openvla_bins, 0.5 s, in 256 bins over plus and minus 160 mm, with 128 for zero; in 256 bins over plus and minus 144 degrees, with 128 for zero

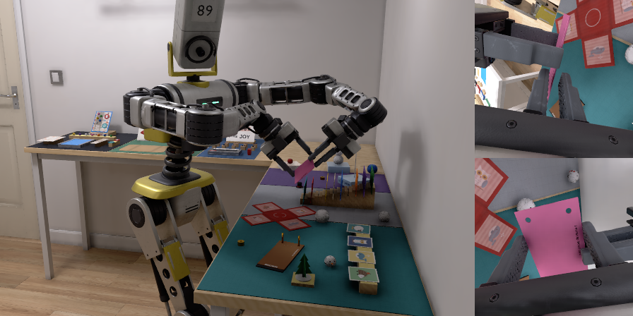R 190 18 1311, 69 72 9, 71 -65 -25, 69. L 222 6 1274, -72 65 25, 68 72 9, 14. Base. Camera 512, 0 -97 -24

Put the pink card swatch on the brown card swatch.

107 167 89 128 131 141 137 162 119 144 127 130 123 32 128 128 128
